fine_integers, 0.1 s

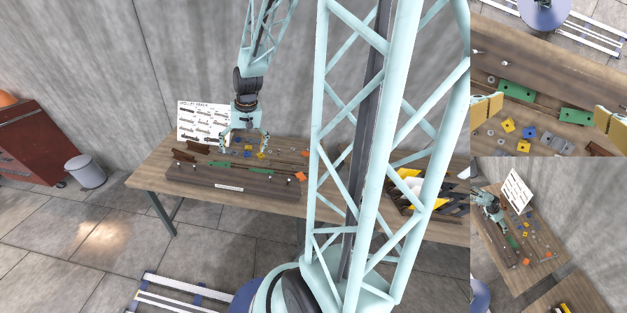R 615 -59 237, 8 -2 -100, 30 95 1, 172. Base. Head -20 42. Camera 59 182 734, 70 -25 -66, -34 -94 0
61496,-5872,23700,4649,30226,-105,17191,0,0,0,-3440,7272

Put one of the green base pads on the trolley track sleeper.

61823,-11880,21394,5769,29678,-584,17192,-8,-13,-1,-3433,7272
